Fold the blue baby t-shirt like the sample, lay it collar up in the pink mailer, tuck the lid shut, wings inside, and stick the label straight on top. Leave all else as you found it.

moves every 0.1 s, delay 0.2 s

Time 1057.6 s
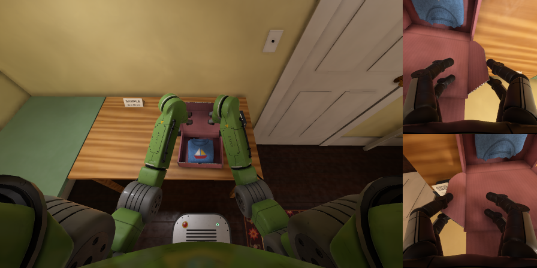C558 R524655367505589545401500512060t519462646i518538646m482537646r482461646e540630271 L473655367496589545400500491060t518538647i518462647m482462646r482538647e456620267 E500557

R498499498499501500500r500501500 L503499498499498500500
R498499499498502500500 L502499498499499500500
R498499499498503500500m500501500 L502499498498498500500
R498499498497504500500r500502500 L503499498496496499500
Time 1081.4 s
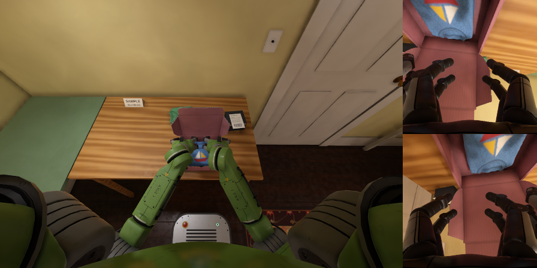C558 R518666342503573568401495510060t519461647i518537647m482538647r482463647e552641235 L479666342499574568400505492061t518538647i518462647m482462646r482536646e443627233 E500557

hold
L500498500
Re500499500 Le501506501
R500499500e499507502
Re498512504
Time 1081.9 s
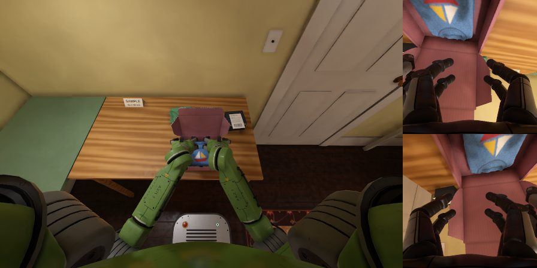C558 R518666342503573568401495510060t519461647i518537647m482538647r482462646e552640235 L479666342499574568400505492061t518538647i518462647m482462646r482537646e443628233 E500557

R500498500e497515504 L500499499e501509501
Re497515505 Le501510502
Re497516505 Le502514503
Re496517506 Le502516503
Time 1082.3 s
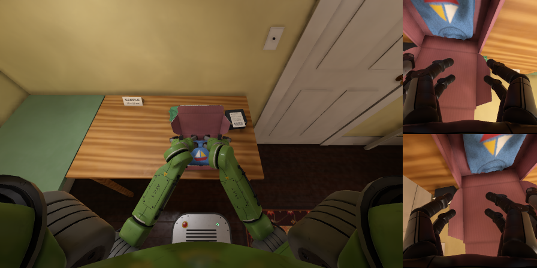C558 R518661342503573568401495510060t519461647i518537647m482538647r482462646e551641237 L479661342499574568400505492061t518538647i518462647m482462646r482537646e443628233 E500557

Re496517507 Le502516504
Re496516507 Le502514504
Re496514506 Le503513504
R500500499e496512506 Le502512504
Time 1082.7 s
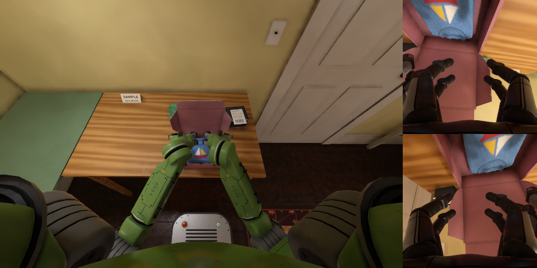C558 R518652342503573568401495510060t519461647i518537647m482538647r482462646e550640239 L479652342499573568400505492061t518538647i518462647m482462646r482537646e444626235 E500557

R500500499e497511505 Le502510504
Re497509505 Le502508503
Re497507504 L500500499e502507503
Re498506503 L500501499e501506502
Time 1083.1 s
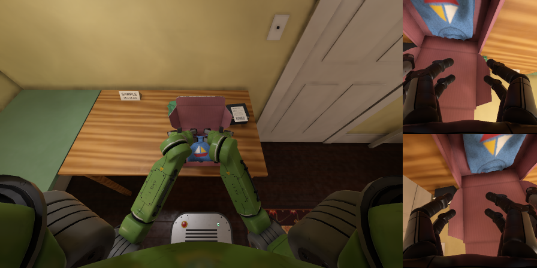C558 R518648342503573568401495510060t519461647i518537647m482538647r482462646e549640242 L479648342499573568400505492061t518538647i518462647m482462646r482537646e445626236 E500557

R500500499e498505502 Le501505502
Re499504502 Le501504502
Re499503502 Le501503501
Re499503502 Le501503501
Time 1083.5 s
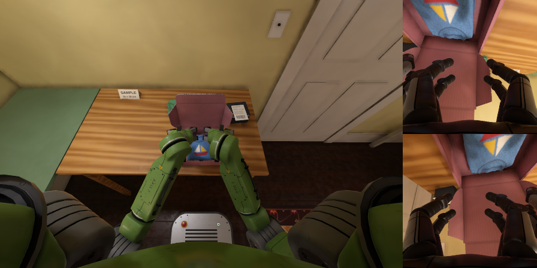C558 R518645342503573568401495510060t519461647i518537647m482538647r482462646e548640243 L479645342499574568400505492061t518538647i518462647m482462646r482537646e445626237 E500557

Re499503501 Le501503501
hold
Rt500501500i500499500e498507505 Le501507502
R501495500499498500500t500506500i500494500m500494500r500506500 L499495499499502500500t500494500i500506500m500506500r500494500
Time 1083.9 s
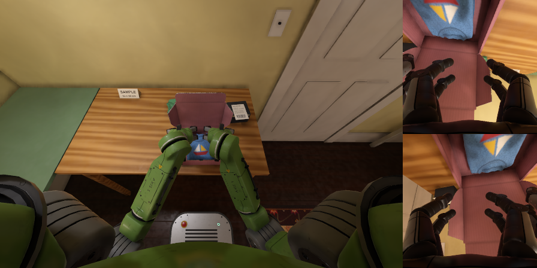C558 R518644342503573568401495510060t519461647i518537647m482538647r482462646e548639243 L479644342499574568400505492061t518538647i518462647m482462646r482537646e445626237 E500557

R503488500498495499500t500512500i500488500m500488500r500512500 L497488499498505501500t500488500i500512500m500512500r500489500
R506480499497492498500t500512500i500488500m500488500r500512500 L495479500497508502500t500488500i500512500m500512500r500488500
R509474499495489497500t500511500i500489500m500488500r500511500 L493473500495511503500t500489500i500512500m500512500r500489500
R510471500494488497500t500508498i500488497m500488497r500512497 L491470500494512504500t500492498i500512497m500512497r500488498
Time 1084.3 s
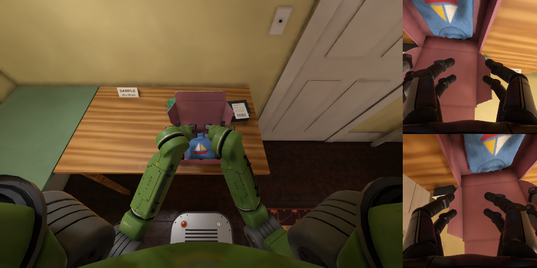C558 R518638342500575566400496505045t519469647i518531647m482531647r482469647e546638247 L479638342501575566400504497046t518530647i518469647m482469647r482531646e447624239 E500557

R510473500494487496500t500502500i500498500m500498500r500502500e497491512 L490473500494513504500t500498500i500503499m500502500r500499500e508491519
R511478500494487496500t500504499i500494499m500494499r500505499 L490478501494513503500t500496499i500506498m500505499r500495499
R511482501494487496500t500512497i500485495m500484495r500515496e499490511 L490482501494513503500t500488497i500516495m500516495r500485495e505494522
R511487503494486496500t500499500i500500501m500500501r500499500 L489487503494513504500t500501501i500499501m500499501r500501501
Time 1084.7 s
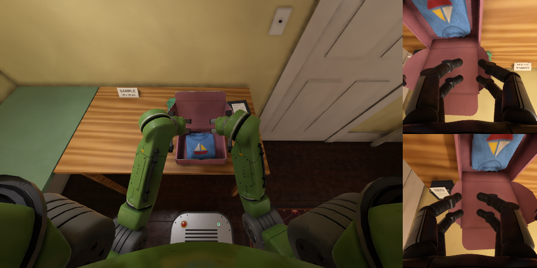C558 R523626342491581558401501484027t519478646i518521646m482522646r482479646e544631254 L475626342510581558402499519027t518522646i518479645m482479646r482522646e450620246 E500557

R511490506494486496500t500497502i500505502r500496502e501490510 L489491506494513504500t500504501r500504502e502494525
R512493510494487496500t500493502i500510503m500510503r500491503 L489494511494513503500t500507502
R512494516494487496500 L488494516494513503500
R513495521494487497500e502489513 L487495520494513504500e499491537
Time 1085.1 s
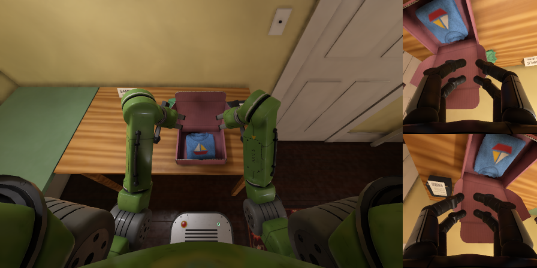C558 R528623345485586548407504464025t519479647i518520647m482520647r482479646e545624262 L470623345517586548408497538026t518522646i518480646m482479646r482521646e451617257 E500557

R513496524494487497500 L487496524495513504500
R512497523495488497500 L489497524496512503500
R509497518497491497500 L491497518496509502500
R506498510499495498500 L494498509498505501500
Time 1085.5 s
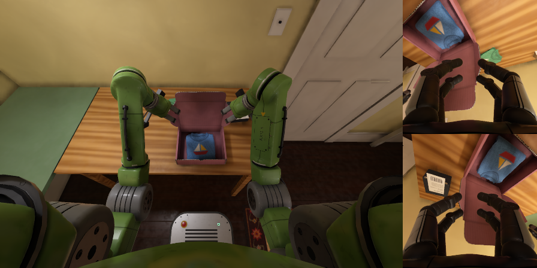C558 R533621354480591537416503446028t519478646i518522647m482522647r482478647e547614272 L465621355520591536417496556027t518522646i518479646m482478647r482522647e450612271 E500557

hold
L500499498
R500500498500500500500
hold
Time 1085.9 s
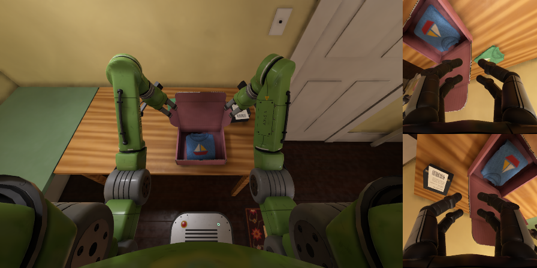C558 R535621357480592535418504442028t519478646i518522647m482522647r482478647e548612275 L463621357521592533420497560028t518522646i518479646m482478647r482522647e449609274 E500557

R500500500
hold
hold
hold
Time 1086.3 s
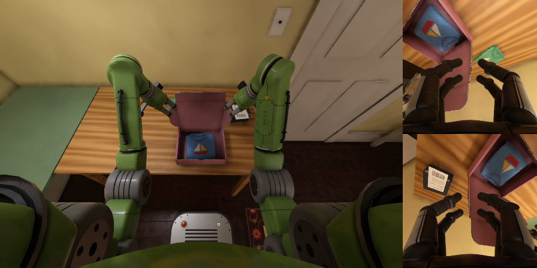C558 R535621357480592534418504442028t519478646i518522647m482522647r482478647e548612275 L463621358521592534420497560028t518522646i518479646m482478647r482522647e449609275 E500557

hold
R500502500t500503500i500497500m500497500r500503500 L501502500t500497500i500503500m500504500r500496500
R499506502t500504500i500495500m500495500r500505500 L501506502t500495500i500504500m500505500r500495500
R498509504500499500500t500504500e499503500 L502509503500501501500i500504500m500505500r500495500e501510506
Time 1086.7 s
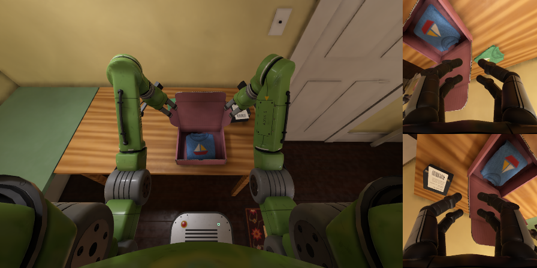C558 R535621357480592534418504442028t519478646i518522647m482522647r482478647e548613276 L463621358521592534420497560027t518522646i518479646m482478647r482522647e449610275 E500557

R497511504t499500500i500499500m500498500r500502500e499503499 L502511504t500498500m500504499r500496499e501510504
R497512504500499500500t500506498i500491497m500491497r500509497e499501500 L502512504500501500500t500492497i500512496m500513495r500487495e501509503
R498512504501498500500t500501500i500498500m500498500r500501500 L503512504t500499499i500502499m500503499r500497499
R498512504t500503499i500494498m500494498r500506498 L503512504501501500500t500494498i500509497m500508497r500491497
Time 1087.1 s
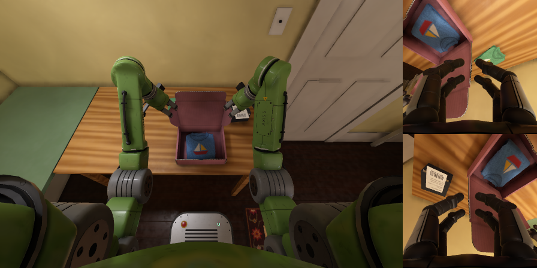C558 R534624359480592534419504441020t518482646i518518646m482518647r482483647e547612275 L464625359521592533420496560019t518517646i518483646m482484646r482516646e450612276 E500557

R498512504500499500500t500507498i500489496m500489496r500511496e499510505 L503512503t500503502i500496502m500494503r500506503e500505501
R498510503500499500500t500500501i500499500m500499500r500501500 L502510503500501500500
R498506502t500503499i500496499m500496499r500504499 L501507502
R499503501t500496502i500508503m500509503r500491503
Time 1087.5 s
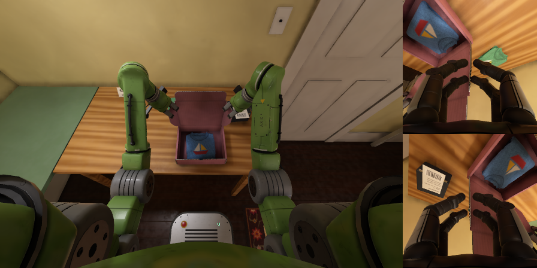C558 R533630361479592534420504439003t518488645i518508643m482508644r482492644e547615276 L466630362522592533421496562012t518515646i518487645m482486646r482513646e450614277 E500557

Rt500497501m500507502r500493502 Lr500501500
hold
R500499498i500503501m500502501r500498501 L501499499
hold
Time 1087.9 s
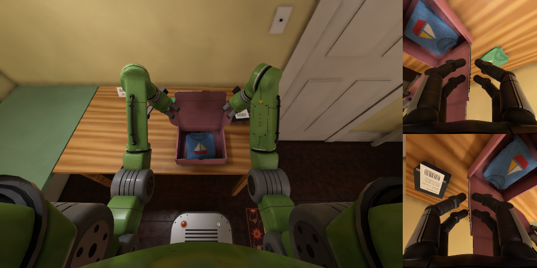C558 R532631362479592534421504439013t518485646i518514646m482515646r482485646e547616276 L466631362522592533421496562015t518516647i518485646m482484647r482516647e450615276 E500557

hold
Rt500502500i500498500m500497500r500502500 Lt500497500i500502500m500503500r500497500
Rt500505500i500496500m500495500r500505500 Lt500495500i500504500m500506500r500495500
Rm500495500r500505500 Lt500495500r500495500
Rt500504500i500496500m500495500r500505500 Lt500495500i500504500m500506500r500495500
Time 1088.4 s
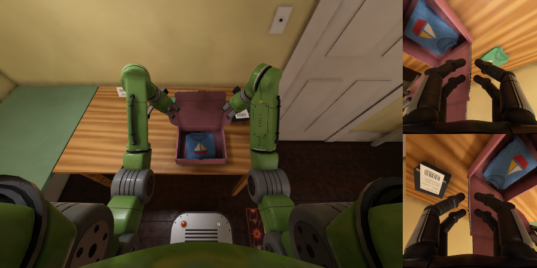C558 R532631362479592534421504439014t518485646i518515646m482515647r482485647e547616276 L466631362522592533421496562013t518515647i518485646m482485647r482515647e450615277 E500557

Rt500504500i500495500m500495500r500505500 Lt500495500i500504500m500506500r500495500
Rt500504500m500495500r500505500 Lt500495500i500504500m500506500r500495500
Rt500505500i500495500m500495500r500505500 Lt500499500i500504501m500502500r500494500
Rt500499500i500495500m500499500r500505500 Li500504500m500501499r500499499
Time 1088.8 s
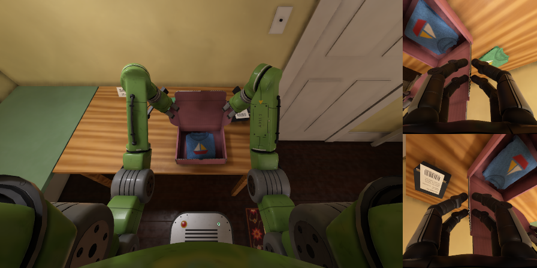C558 R532631362479592534421504439004t518490647i518510646m482509647r482491647e547616276 L466630362522592533421496562003t518509647i518490646m482491647r482509647e450615277 E500557

Rt500503498i500495498m500493497r500506497 Lt500495498i500505498m500508497r500494497
Rt500510494i500485492m500483491r500516491 Lt500488495i500514493m500518492r500484492
Rt500518491i500478487m500475486r500524486 Lt500481490i500521487m500526485r500475486
Rt500518491i500477486m500474485r500525485 Lt500481490i500524486m500528484r500474485
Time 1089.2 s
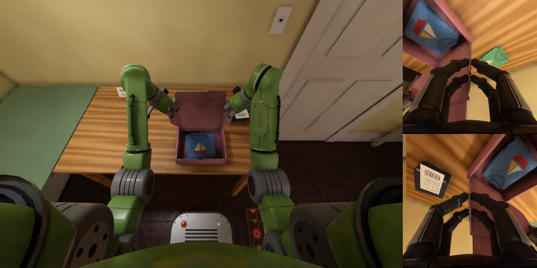C558 R532631362479592534421504439000t518491646i518507647m482508647r482493647e547616276 L466630362522592533421496562000t518508647i518492647m482492647r482508647e450615277 E500557

Ri500478487
hold
hold
hold
hold
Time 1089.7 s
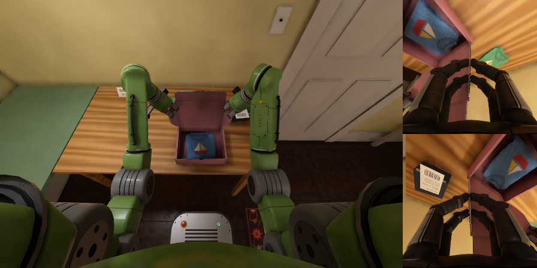C558 R532631362479592534421504439000t518493646i518506646m482507646r482494646e547616276 L466631362522592533422496562000t518506646i518493646m482493647r482506646e450615277 E500557

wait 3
R500499498501502500500 L500499498501498500500
R499500497501504500500 L501500497501496500500
R498500495501507501500 L502500495501493499500
R498500495502509501500 L502500494502491499500
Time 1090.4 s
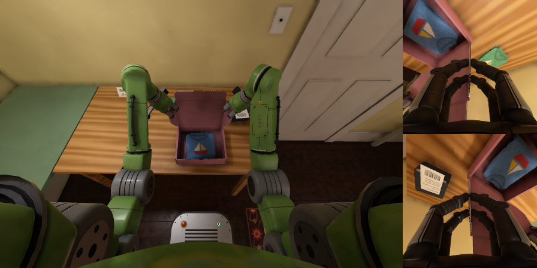C558 R532631361480592535419504442000t518493646i518506646m482507646r482494646e547617275 L466631362521592534420496560000t518506646i518493646m482493647r482506646e450615276 E500557

R498500494503509501500 L502500494503491499500
R497501493503509501500 L503501494503491499500
R498501493503510501500 L503501493503490499500
R498501493503510501500 L503501493503490499500
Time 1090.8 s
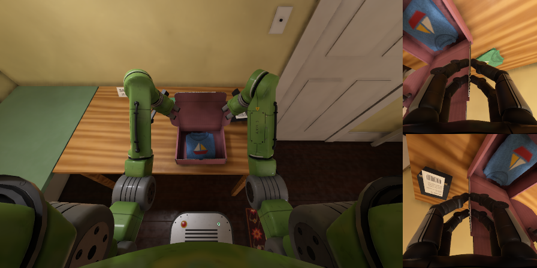C558 R531631359484590541412505453000t518493646i518506646m482507646r482494646e546620272 L467631360517590540413495548000t518506646i518493646m482493647r482506646e451618271 E500557

R497501493503509501500 L503501493503491499500
R497501493504509502500 L502501493504491498500
R497501493504509502500 L502502493504491498500
R497502493504509502500 L503502492504491498500
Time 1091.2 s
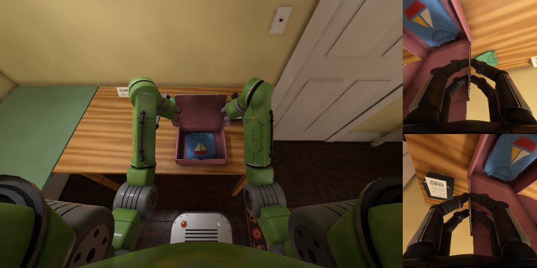C558 R530632357489587548405505468000t518493646i518506646m482507646r482494646e545624267 L468632357512587548406495533000t518506646i518493646m482493647r482506646e452621266 E500557

R497502493504509502500 L503502492504491498500
R497502492504509502500 L503502493504491498500
R497502492504509502500 L503503493504491498500
R497502493505508502500 L503503493505492498500
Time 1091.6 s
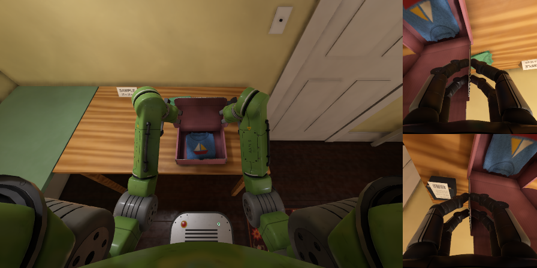C558 R529633355493584553402504480000t518493646i518506646m482507646r482494646e544628262 L469633355508584553402496522000t518506646i518493646m482493647r482506646e452624260 E500557

R497503493505508502500 L503503493505492498500
R497503493505509503500 L503503492504491497500
R497502493505509503500 L503503493505491497500
R497503493505508503500 L503503493505492497500
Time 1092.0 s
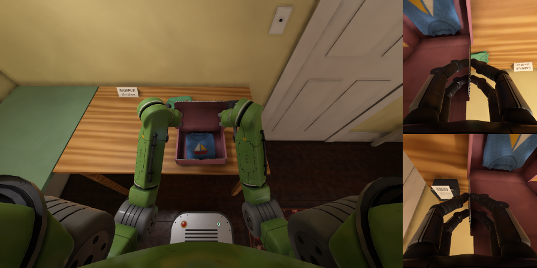C558 R528634352498580560400502495000t518493646i518506646m482507646r482494646e544631256 L470634352503580560400499507000t518506646i518493646m482493647r482506646e452627254 E500557

R497503492506507503500 L503504492506493497500
R498505491507507502500 L503505491507494498500
R498506490508505502500 L502506490508495498500
R499507489509503502500 L502507489508496498500
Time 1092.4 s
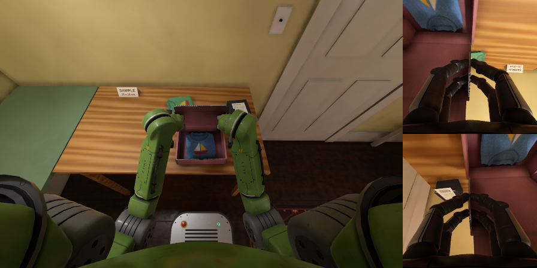C558 R527636349502575566400499504000t518493646i518506646m482507646r482494646e545635249 L471636350500575566400501498000t518506646i518493646m482493647r482506646e450630247 E500557

R500506490508502501500 L501507490507498499500
R500504493506501500500 L500505493506500500500
R499502496503500500500 L500503496504500500500
hold
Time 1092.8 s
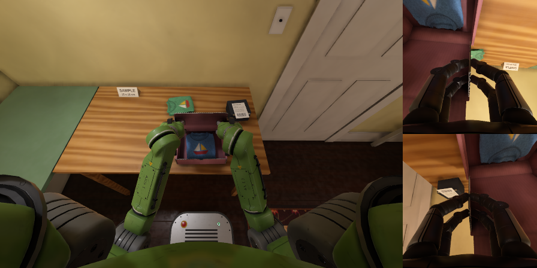C558 R527638346503567574400497507000t518493646i518506646m482507646r482494646e549638240 L471638347499568573400503495000t518506646i518493646m482493647r482506646e447633239 E500557

hold
hold
R500501497502500500500 L500501498502500500500
R500503495504500500500 L500503495504500500500
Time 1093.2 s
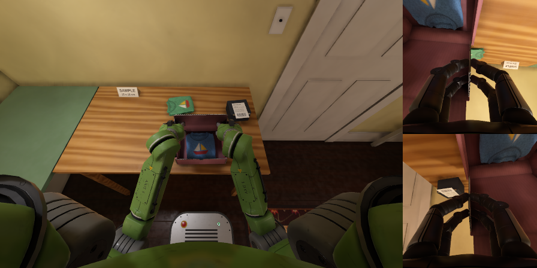C558 R526639346503567574400497507000t518493646i518506646m482507646r482494646e549638239 L471638346498567574400504495000t518506646i518493646m482493647r482506646e446633237 E500557

R500505493506500500500 L500506493506500500500
R500507492508500500500e512498475 L500508492507500500500
R500508491508500500500 L500508491508500500500
R500508491508500500500 L500509491508499500500
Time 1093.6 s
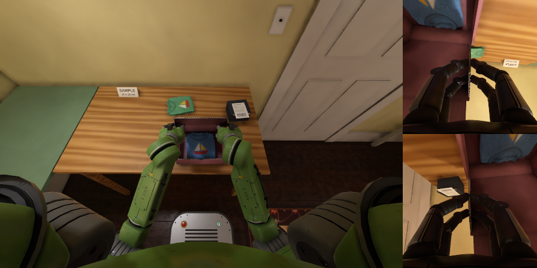C558 R527641344503561579400496507000t518493646i518506646m482507646r482494646e553639232 L471641344498561579400504495000t518506646i518493646m482493647r482506646e443634231 E500557

R500508492509500500500 L501509492508499500500
R500508492509500501500 L500509492508500500500
R500509492508501501500 L500510492508500499500
R500509493508500500500 L500510492509500500500
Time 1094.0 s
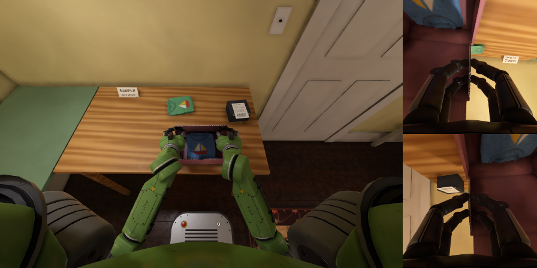C558 R527645340503551586400495506000t518493646i518506646m482507646r482494646e559639223 L471644341498552585400504495000t518506646i518493646m482493647r482506646e437635223 E500557

R500509493509500500500 L500510493509500500500
R500509493509500500500 L500510493508500500500
R500510494508500500500 L500510494508500500500
R500510494508500500500 L500511494508500500500
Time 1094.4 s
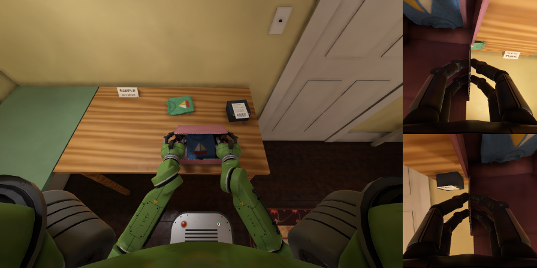C557 R526649337503539592400495506000t518493646i518506646m482507646r482494646e565638216 L471648338498540592400505496000t518506646i518493646m482493647r482506646e431634217 E500557

R500510495508500500500 L500511495508500500500
R500510495508500500500 L501511495508500499500
R500510495508501500500 L500511495508500499500
R500511495508500500500 L500511495508500500500
